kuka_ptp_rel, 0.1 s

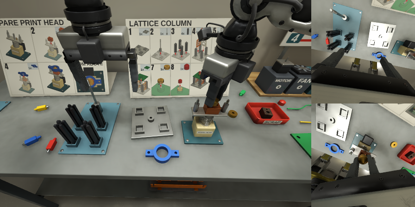R joints 102 35 -86 106 -77 98 -153, 402 -108 152, 0 0 -100, 72 -69 0, 26. L joints 121 43 -98 113 116 -94 75, 369 148 195, 0 0 -100, 10 -99 0, 108. Torso joints 367. Base. Head 7 43. Camera 122 10 385, 72 9 -69, 12 -99 0

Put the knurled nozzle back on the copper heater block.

R: PTP_REL {A1 -0.02, A2 0.00, A3 -0.01, A4 -0.05, A5 -0.01, A6 0.00, A7 -0.06}
R: GRIP(0.0)
L: PTP_REL {A1 -0.02, A2 -0.04, A3 -0.01, A4 -0.07, A5 -0.01, A6 -0.01, A7 -0.03}
